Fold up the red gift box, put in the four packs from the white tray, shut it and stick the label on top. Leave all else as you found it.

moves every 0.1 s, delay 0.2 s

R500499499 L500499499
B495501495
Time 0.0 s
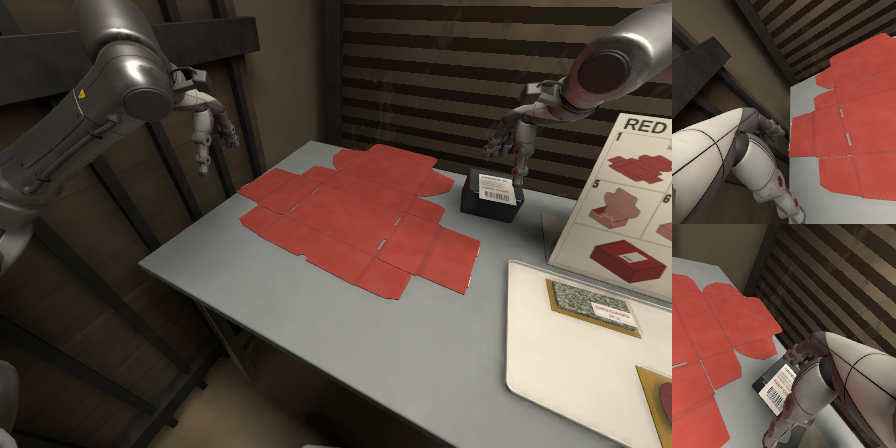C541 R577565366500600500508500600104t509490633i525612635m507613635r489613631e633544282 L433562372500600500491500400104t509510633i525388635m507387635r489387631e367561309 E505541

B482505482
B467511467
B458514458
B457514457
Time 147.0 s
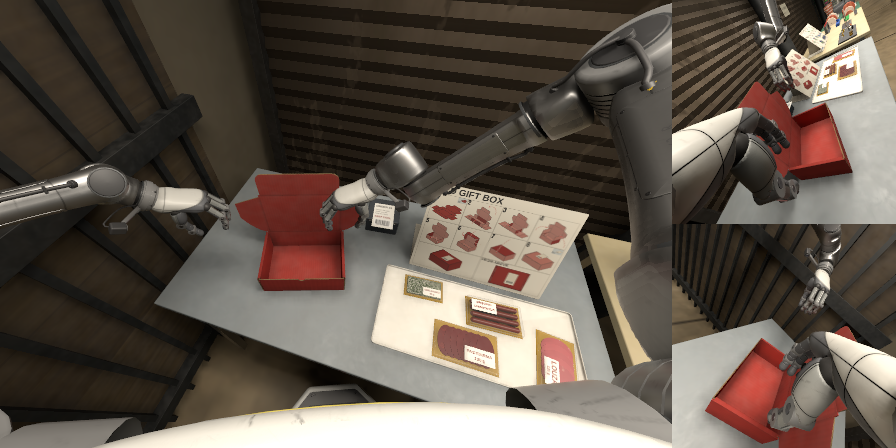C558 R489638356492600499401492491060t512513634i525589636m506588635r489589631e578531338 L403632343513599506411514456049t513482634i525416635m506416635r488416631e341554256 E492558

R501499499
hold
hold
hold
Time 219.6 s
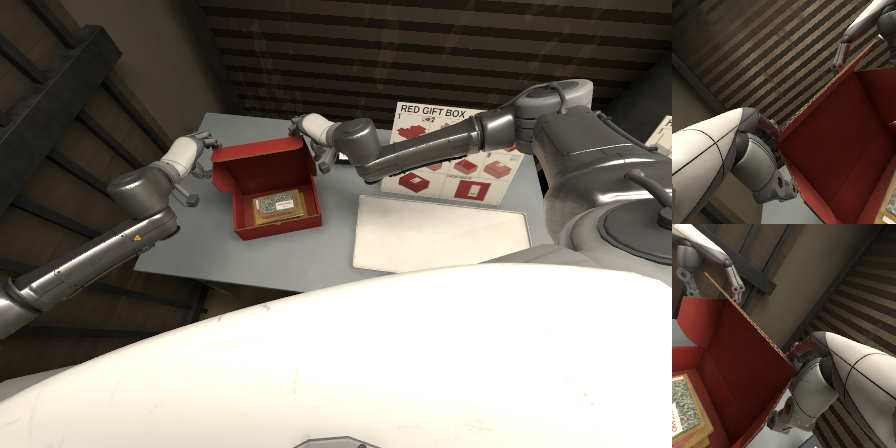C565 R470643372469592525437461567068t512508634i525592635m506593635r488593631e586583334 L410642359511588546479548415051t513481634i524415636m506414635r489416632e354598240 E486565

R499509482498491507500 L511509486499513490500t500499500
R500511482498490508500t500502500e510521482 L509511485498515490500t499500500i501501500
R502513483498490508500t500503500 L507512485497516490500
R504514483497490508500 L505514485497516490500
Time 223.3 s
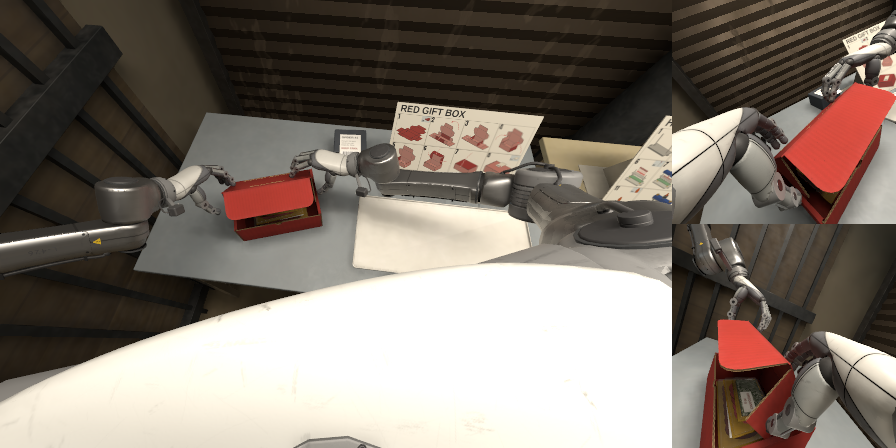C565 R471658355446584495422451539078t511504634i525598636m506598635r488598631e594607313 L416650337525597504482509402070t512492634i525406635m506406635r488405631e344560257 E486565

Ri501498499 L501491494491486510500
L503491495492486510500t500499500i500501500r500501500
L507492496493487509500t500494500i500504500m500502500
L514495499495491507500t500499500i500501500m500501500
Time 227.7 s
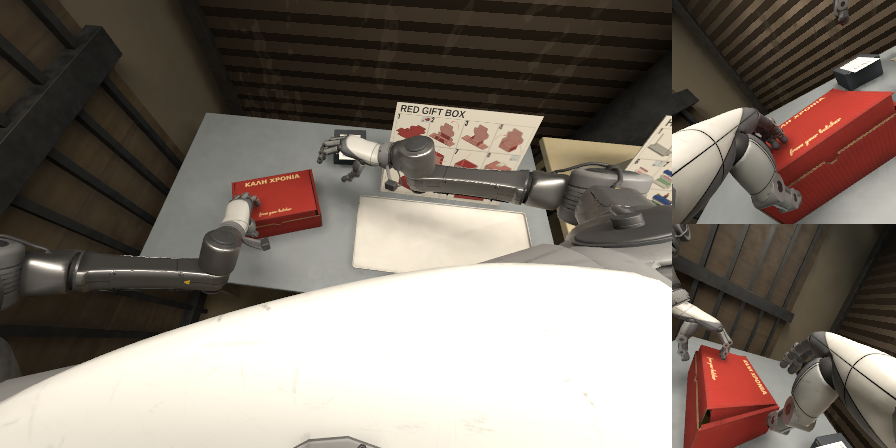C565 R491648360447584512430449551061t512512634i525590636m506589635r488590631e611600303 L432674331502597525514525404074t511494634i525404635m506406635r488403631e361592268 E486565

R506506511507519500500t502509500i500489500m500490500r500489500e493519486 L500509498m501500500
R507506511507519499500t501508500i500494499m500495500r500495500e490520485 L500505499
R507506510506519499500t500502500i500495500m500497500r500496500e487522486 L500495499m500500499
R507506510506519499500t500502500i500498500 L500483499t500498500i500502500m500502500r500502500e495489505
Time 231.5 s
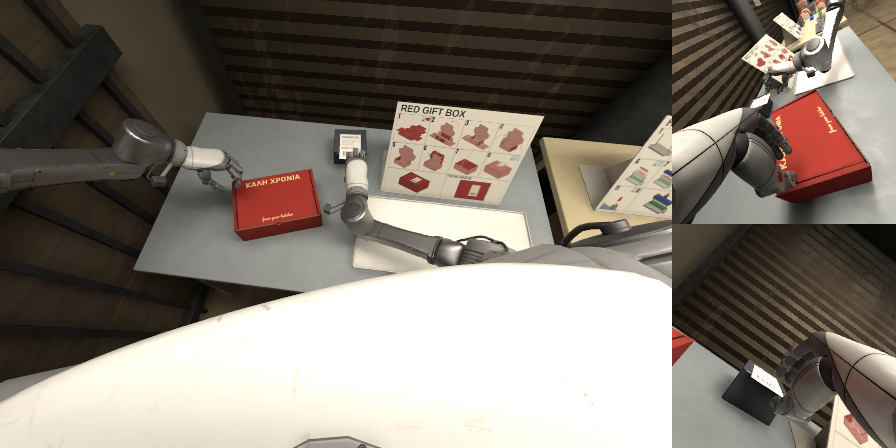C565 R506676384503568573503427568029t515528634i525574635m506574635r488574631e573634285 L413659352504600496408502461026t515470634i525428636m506428635r489428631e358559284 E486565

R498508516
R500504515
R501500515
R502498515
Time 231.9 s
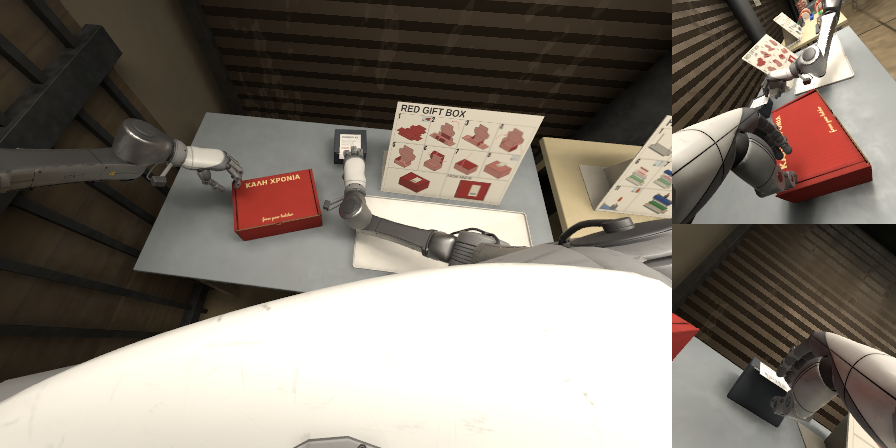C565 R504681391503568573503427568029t515528634i525574635m506574635r488574631e568632290 L413659352504600496408502461026t515470634i525428636m506428635r489428631e358559284 E486565

R501498514
R501499508
hold
hold
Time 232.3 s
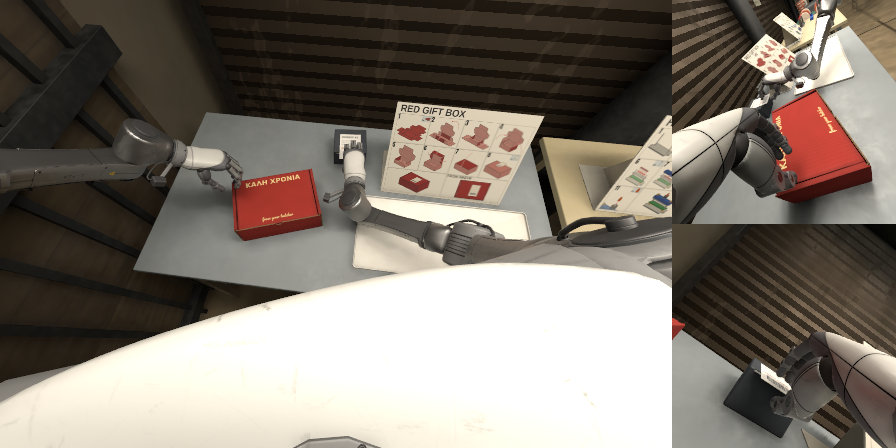C565 R504681397503568573503427568029t515528634i525574635m506574635r488574631e566631294 L413659352504600496408502461026t515470634i525428636m506428635r489428631e358559284 E486565

Rt500502500i500499500m500499500r500498500
Rt501505500i500495500m500495500r500495500
R501499500t501505500r500495500
Rt501505500i500495500m500495500r500495500
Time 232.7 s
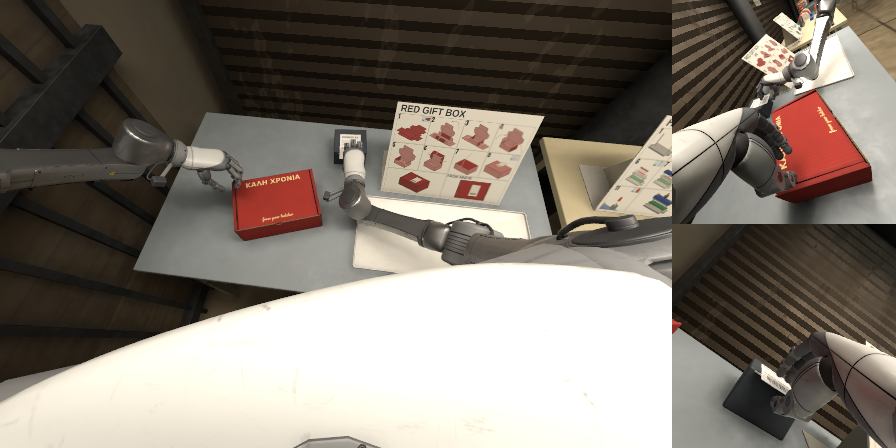C565 R504681397503568573503427568025t515530634i525572635m506572635r488572631e566631294 L413659352504600496408502461026t515470634i525428636m506428635r489428631e358559284 E486565

Rt501504500i500495500m500495500r500495500
Rt501504500i500495500m500495500r500495500
Rt501504500i500495500m500495500r500494500
Rt501504500i500495500m500495500r500494500
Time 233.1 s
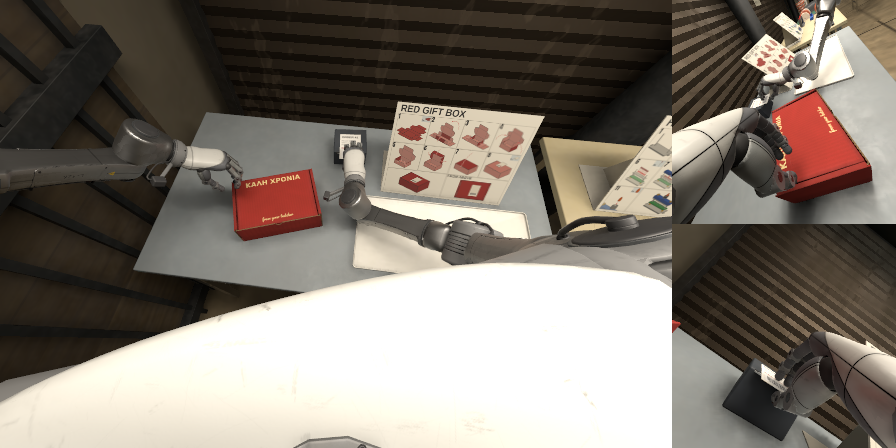C565 R504681398503569573503427568013t516536634i525565635m506565635r488565632e566631294 L413659352504600496408502461026t515470634i525428636m506428635r489428631e358559284 E486565

Rt501504500i500495500m500495500r500494500
Rt501504500i500495500m500499500r500494500
Rt501505500i500499500
Rt500502499i499497499m500498499
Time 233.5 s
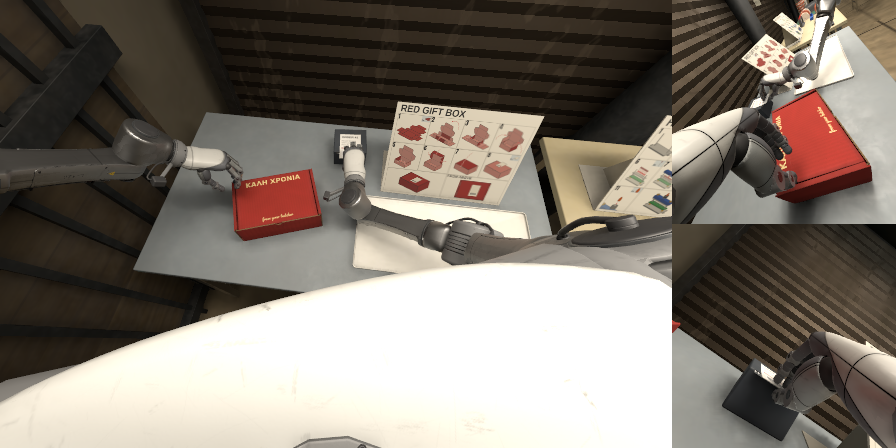C565 R504681398503568573503427568006t517539635i525561636m506562636r488558632e566631294 L413659352504600496408502461026t515470634i525428636m506428635r489428631e358559284 E486565

Rt501507498i499495498m500497499
Rt501509497i499494498r500497499
R501499500t501509497
R501492501t501508497
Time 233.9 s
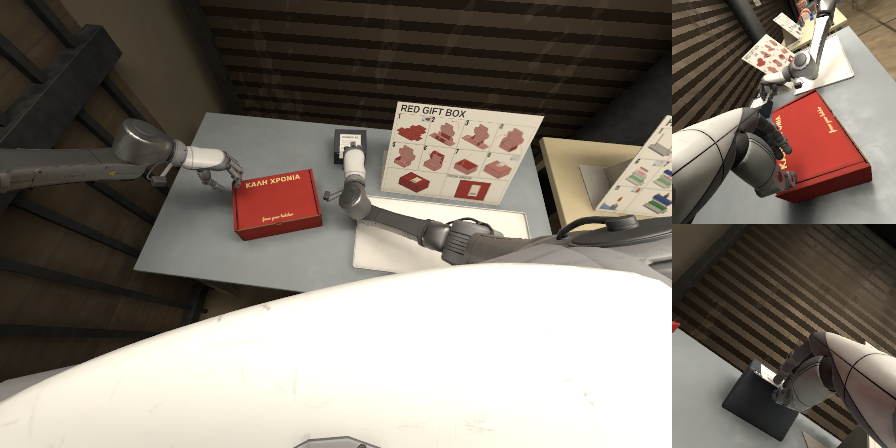C565 R504680398503568573502427568005t517539635i525559636m506561636r488557632e566631294 L413659352504600496408502461026t515470634i525428636m506428635r489428631e358559284 E486565

R501484503t500507498m500497499r500497498e505496504
R501480503t500505498i499495498r500496498
R500477503t500505498
R501475504t499506498i499495498m500498499r501500500
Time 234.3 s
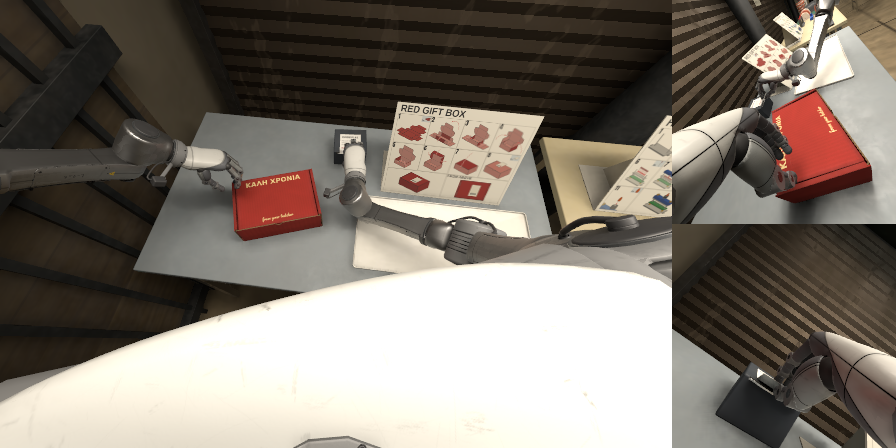C565 R504675399503569573502427569000t517544633i525557635m506558635r488554631e569630294 L413659352504600496408502461026t515470634i525428636m506428635r489428631e358559284 E486565

R501471506t499506498
R501469507t499506498
R501467509t499506498
R501467509t499506498e504493510
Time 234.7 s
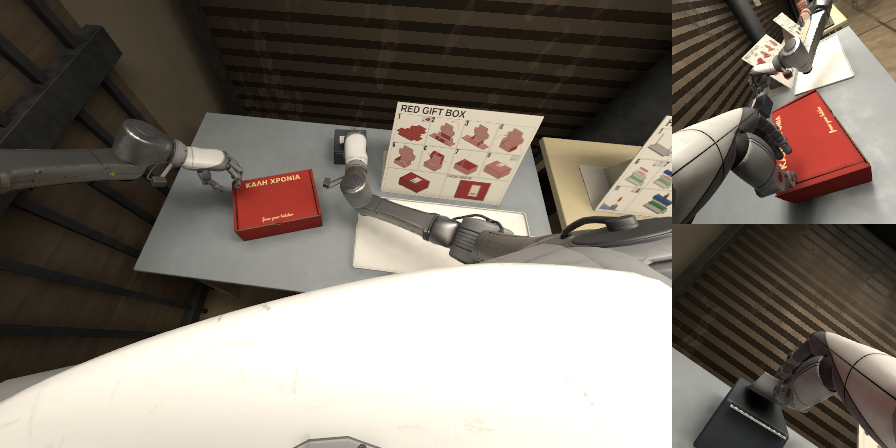C565 R505664401503569573503427569000t518544633i524557635m507558635r489554630e571629295 L413659352504600496408502461026t515470634i525428636m506428635r489428631e358559284 E486565

R501468508t499506498m500497498e504493511
R501480504t498506498
R501492501t498506499
Rt498506498
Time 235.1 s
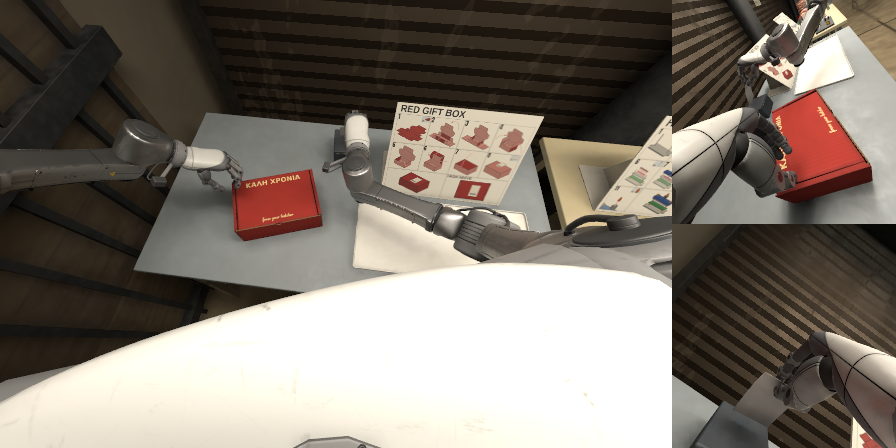C565 R505652405503569573503427569000t518544633i524557635m507558634r489554631e573627298 L413659352504600496408502461026t515470634i525428636m506428635r489428631e358559284 E486565

Rt498506498
R498500497t498506498
R485499485500498500500t498506498
R470498473500496500500t498506498
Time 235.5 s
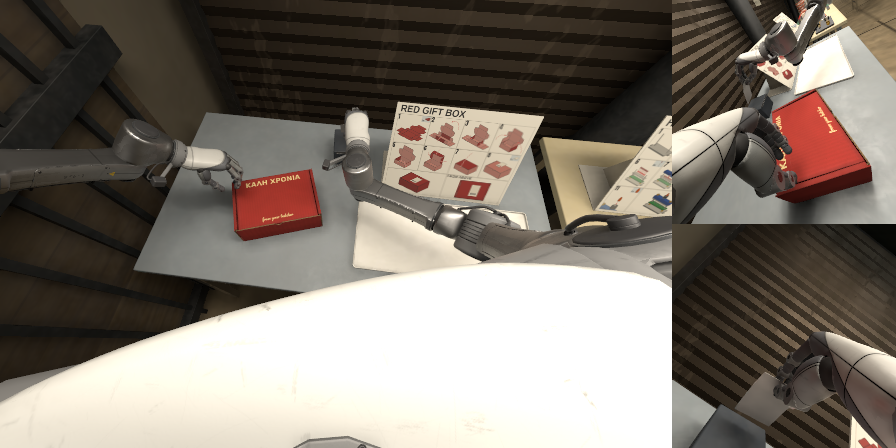C565 R504652405503569573503427568000t518544633i525557635m507558634r489554631e573627298 L413659352504600496408502461026t515470634i525428636m506428635r489428631e358559284 E486565

R463498466500495500500t498506498
R462498466501495500500t497506498e483508492
R462498466501495500500t497506498m499497499e483507494
R462499467500495500500t497506498e481507493
